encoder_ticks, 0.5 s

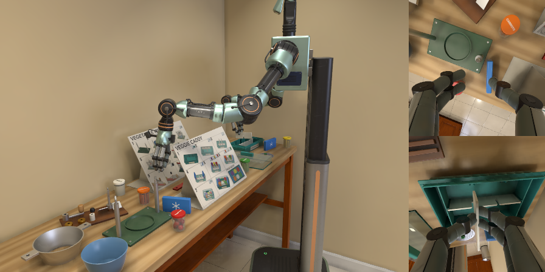R joints 4 28 88 29 -112 113, 351 -403 973, -36 2 -93, -39 -91 13, 0, tips 0 -7 144, 12 7 147, -12 8 146. L joints 26 42 67 33 -90 72, 534 574 1078, 12 10 -99, -4 -99 -11, 37, tips 0 28 146, 12 -26 146, -12 -26 146. Torso joints 942. Base. Camera 75 1713 1520, 23 -94 -26, -97 -23 -3
2088,2367,3045,2376,769,3337,0,0,-7,144,12,7,147,-12,8,146,2342,2520,2815,2425,1028,2869,37,0,28,146,12,-26,146,-12,-26,146,942,0,0,2048

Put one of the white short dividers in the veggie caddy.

2092,2344,2997,2346,809,3315,0,0,17,130,12,-17,134,-12,-15,133,2342,2520,2815,2425,1028,2869,37,0,28,145,12,-27,146,-12,-27,146,942,0,0,2048
